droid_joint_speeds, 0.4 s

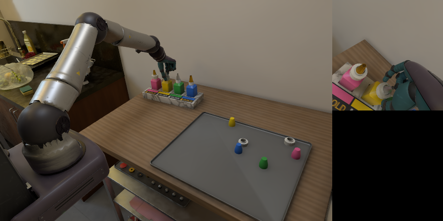R joints -24 64 -18 53 16 28 1, 772 204 120, -1 -2 -100, 99 15 -1, 23, tips 6 20 124, 24 70 125, 6 45 69, -10 42 62, -22 41 56. Torso joints 771. Base. Camera -98 -552 627, 63 57 -53, 62 -78 -11

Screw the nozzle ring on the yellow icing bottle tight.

[0.00, 0.00, 0.00, 0.00, 0.00, 0.00, 0.00, 1.00, 0.013, 0.036, -0.002, -0.009, -0.037, -0.006, 0.000, 0.000, 0.000, 0.000, 0.000, 0.000, 0.000, 0.000, 0.000, 0.000, 0.000, 0.000, 0.000]
